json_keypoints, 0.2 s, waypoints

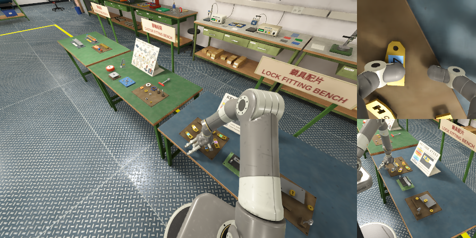R 500 279 7, 0 0 -100, -71 71 0, 30, tips 0 -28 158, 30 124 157, 0 25 160, -30 124 157. Base. Camera 6 197 902, 55 33 -77, 51 -86 0
{"arm": {"points": [499.9, 279.5, 127.1, 517.4, 261.7, 7.1, 482.2, 296.9, 7.1], "thumb": [0.0, -27.9, 157.8], "index": [30.3, 124.5, 157.2], "middle": [0.0, 25.2, 159.6], "ring": [-30.3, 124.5, 157.2]}, "base": [0.0, 0.0, 0.000]}

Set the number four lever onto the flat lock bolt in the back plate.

{"arm": {"points": [500.1, 279.5, 132.0, 517.6, 261.8, 11.9, 482.2, 297.2, 12.0], "thumb": [0.0, -28.3, 157.6], "index": [30.3, 123.8, 157.3], "middle": [0.0, 25.5, 159.7], "ring": [-30.3, 123.8, 157.3]}, "base": [-0.1, 0.0, -0.001]}
